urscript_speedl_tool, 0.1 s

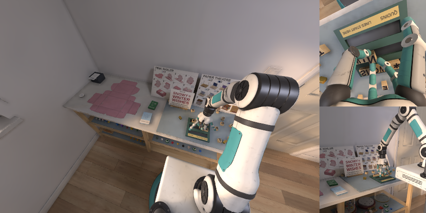R 334 773 410, -2 99 -13, 0 13 99, 25, tips 0 -20 146, 95 -31 142, 11 15 146, -13 18 147, -99 -32 141. Base. Camera 828, 0 78 62, 100 0 0

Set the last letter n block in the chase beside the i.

speedl(in_tool([-0.012, 0.002, 0.011, 0.00, 0.00, 0.00]), a=5)
rq_move(240)
set_thumb([0.000, 0.000, 0.000])
set_index([0.000, 0.000, 0.000])
set_middle([0.000, 0.000, 0.000])
set_ring([0.000, 0.000, 0.000])
set_little([0.000, 0.000, 0.000])
set_base([0.000, 0.000, 0.00])
